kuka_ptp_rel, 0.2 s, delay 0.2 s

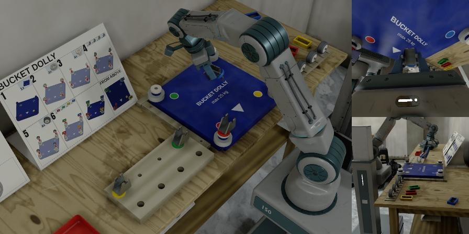R joints 73 30 -25 91 -10 78 -51, -22 -466 144, -34 31 -89, -67 -74 0, 32. Torso joints 452. Base. Camera 955 283 1200, -51 -47 -72, -69 73 1

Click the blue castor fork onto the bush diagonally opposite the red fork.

PTP_REL {A1 2.67, A2 1.31, A3 -0.13, A4 -3.11, A5 3.50, A6 1.96, A7 4.91}
GRIP(18.6)
